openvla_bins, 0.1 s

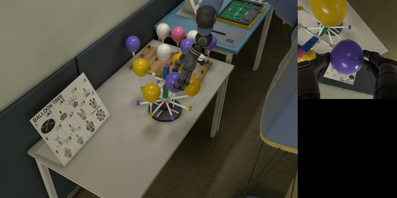R 131 -91 1667, -44 68 59, 11 69 -72, 86, tips 0 -57 176, 15 52 178, -15 52 178. Base. Camera 2138, -1 -74 -67

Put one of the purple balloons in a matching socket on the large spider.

129 136 135 128 128 128 119 128 128 128 128 128 128 128 128 128 128 128 128
